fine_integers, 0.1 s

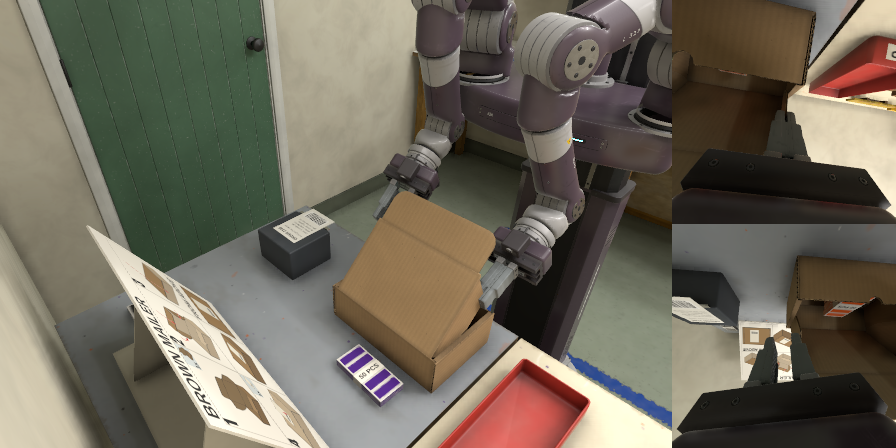R 409 -136 146, 78 4 -62, -18 97 -17, 22. L 439 108 122, 91 -2 -42, 2 100 1, 2. Base. Camera 960 357 643, -54 -62 -57, -74 67 -3
40850,-13573,14627,-2916,22218,-889,2181,43931,10795,12207,244,20024,-63,180,0,0,0

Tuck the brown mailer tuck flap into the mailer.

40669,-15059,15906,-4919,22655,-1521,2181,43936,10760,12174,248,20065,-63,0,-9,19,-4
